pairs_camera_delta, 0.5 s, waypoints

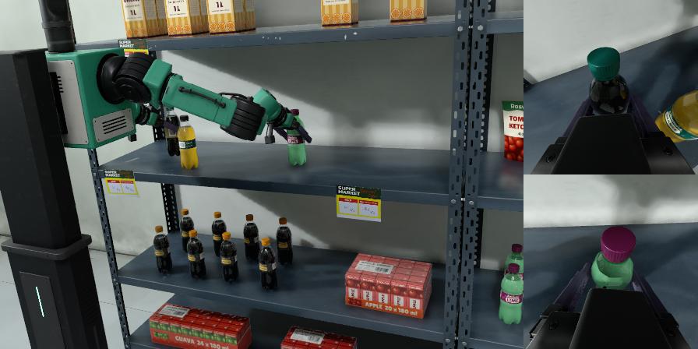R 117 -117 1656, 49 39 78, 82 12 -57, 70. L -300 -155 1805, 66 28 70, 68 17 -71, 56. Camera 1348, -8 -95 -31

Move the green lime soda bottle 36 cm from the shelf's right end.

R: position x=-1 y=+0 z=-1 rotation rx=+0.2 ry=+0.2 rz=-0.1 grip=-13 | L: position x=+0 y=+0 z=+0 rotation rx=-0.2 ry=+0.1 rz=+0.0 grip=-5
